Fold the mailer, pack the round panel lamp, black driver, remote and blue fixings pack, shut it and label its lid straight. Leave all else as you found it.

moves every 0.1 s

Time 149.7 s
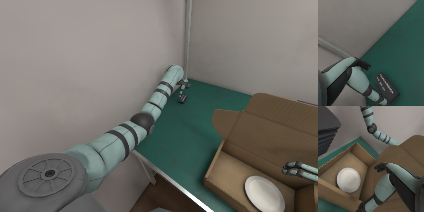C544 R588606262493599508437489577081t513474593i518604594m503605595e623535177 L526621394500600500447500415081t512510603i518411604m503411605e475593314 E534535

hold
R499499500
R498499500
R498499500
hold
hold
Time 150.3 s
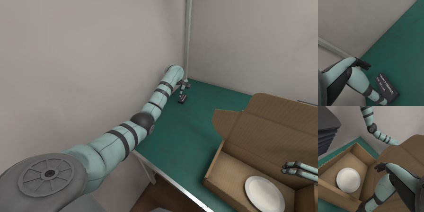C544 R588606262493599508437490577081t513474593i518604594m503605595e623535177 L526621394500600500447500415081t512510603i518411604m503411605e475593314 E534535

L498513496500498500500
L498526494500496500500
L498527495500497500500
L498522497
L499512499
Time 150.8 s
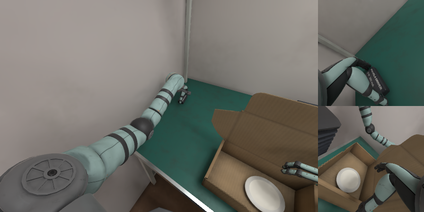C544 R588606262493599508437490577081t513474593i518604594m503605595e622535177 L526633393500600500451500413081t512510603i518411604m503411605e474598312 E534535

hold
hold
hold
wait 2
L498498500
L498497500
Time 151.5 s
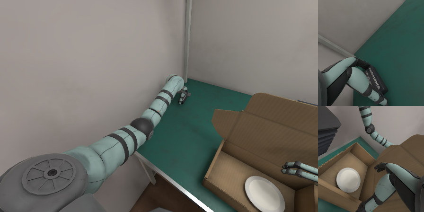C544 R588606262493599508437490577081t513474593i518604594m503605595e622535177 L526634393500600500451500413081t512510603i518411604m503411605e474598312 E534535

hold
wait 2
Lt500491501i500505501m500505500
hold
Lt500492501i500505501m500505500
Lt500499500m500505500
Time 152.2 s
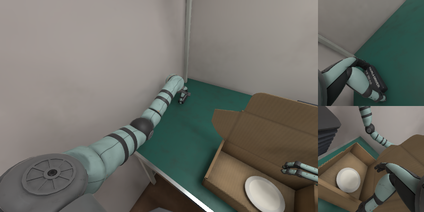C544 R588606262493599508437490577081t513474593i518604594m503605595e622535177 L526633393500600500451500413074t512503604i518415605m503416605e474597312 E534535

Li500501500m500505500
Lt500499500m500499500
Lt500493501i500503501m500499500
Lt500488501i500506501m500501500
Lt500487501i500508501m500504500
hold
Lt501488501m500505500
L499497499
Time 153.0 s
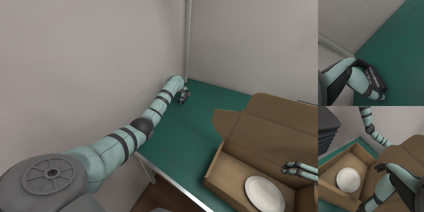C544 R588606262493599508437490577081t513474593i518604594m503605595e622535177 L526634393500600500451500413071t512501604i518417605m503417605e474597312 E534535

hold
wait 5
L499497499
hold
hold
hold
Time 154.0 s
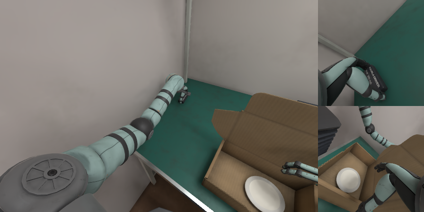C544 R588606262493599508437490577081t513474593i518604594m503605595e623535177 L526633393500600500451500413071t513501605i518417605m503417605e474597312 E534535

L498496499
L498494499
L499489499
L500483497
L500475483501506499500
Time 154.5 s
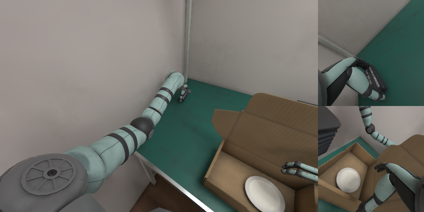C544 R588606262493599508437490577081t513474593i518604594m503605595e622535177 L526627392500600500450500414071t513501605i518417605m503417605e474597312 E534535

L500471468503513498500
L499476455505519496500
L497483447506523494500
L495488444507525492500
L494490445507526490500
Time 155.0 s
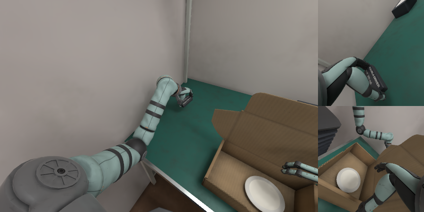C544 R588606262493599508437489577081t513474593i518604594m503605595e623535177 L525617366513599511422517440071t513501605i518417605m503417605e465614300 E534535

L493491445505526489500
L493492444504526489500
L494492445503526489500
L495492445502526489500
L498492445501525490500e484509483
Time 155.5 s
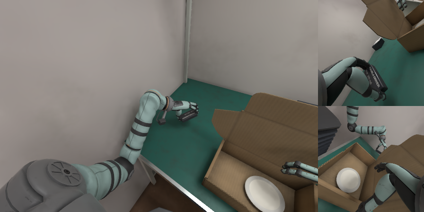C544 R588606262493599508437489577081t513474593i518604594m503605595e623535178 L523613336537593508409538484071t513501605i518417605m503417605e452624287 E534535

L501492445500525493500e488506487
L504493446499524496500e491503495
L507493446498523499500e494500501
L512493446499522503500e499497507
L515493447500521506500t499488501e505493513
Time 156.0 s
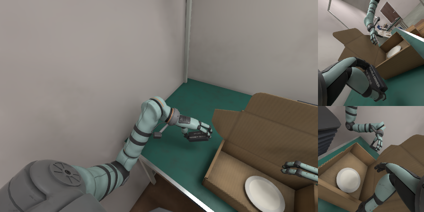C544 R588606263493599508437490577081t513474593i518604594m503605595e623535178 L528610307538592492411539522071t513501605i518417605m503417605e448626284 E534535

L519494448502520509500e513490519
L522493448503519511500e522487524
L525493448505517513500e531482528
L527493449507516514500e540477528
L527495451508515515500e548472524
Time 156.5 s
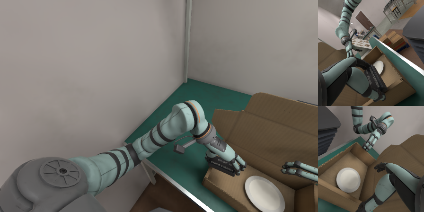C544 R588606262493599508437490577081t513474593i518604594m503605595e623535178 L541607279512599493417514553071t512501605i518418605m503417605e461617296 E534535

L525501456509513515500e548473515
L516518472506508509500
L505535489502503503500
L499543497t501488501e484523477
L498542499e481519482
